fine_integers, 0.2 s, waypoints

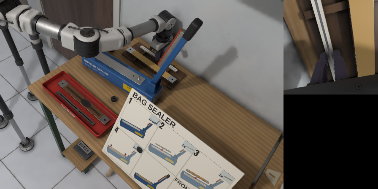R 741 395 833, 0 1 -100, -14 -99 -1, 13. Base. Camera 1092 -437 1725, -26 53 -81, 83 55 9
74134,39533,83320,-31241,2222,-15,1284,0,0,0

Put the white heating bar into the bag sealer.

74040,39499,84320,-31238,2232,-25,0,11,-7,-1
